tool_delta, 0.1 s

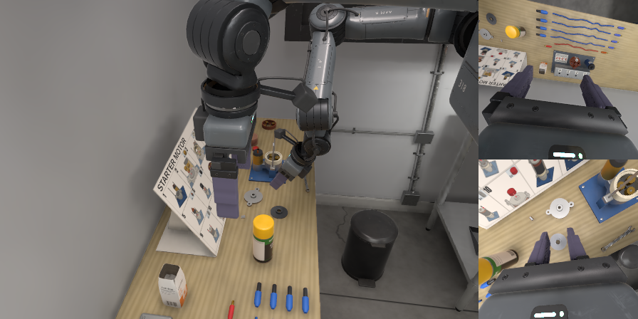R 99 676 785, -43 87 24, 50 0 87, 35. L -16 318 365, 0 100 0, -17 0 -99, 94. Base. Camera 797, -2 60 80, 100 3 0

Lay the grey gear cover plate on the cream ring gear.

R475488528507512490500 L500500500500500500500 B500500500
